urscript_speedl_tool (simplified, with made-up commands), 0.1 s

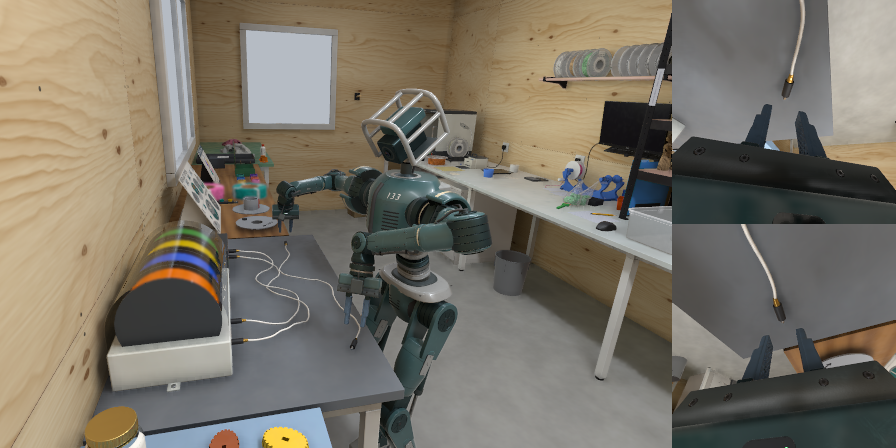R -202 589 1695, -6 93 37, -99 0 -16, 33. L 70 588 964, -11 93 -36, 96 0 -28, 33. Base. Camera 664, 1 31 95, 100 -3 0

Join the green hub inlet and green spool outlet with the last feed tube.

right: speedl(in_tool([0.035, -0.005, 0.076, 0.00, 0.00, 0.00]), a=5)
right: rq_move(178)
left: speedl(in_tool([0.032, 0.000, 0.077, 0.00, 0.00, 0.00]), a=5)
left: rq_move(178)
set_base([0.000, 0.000, 0.00])
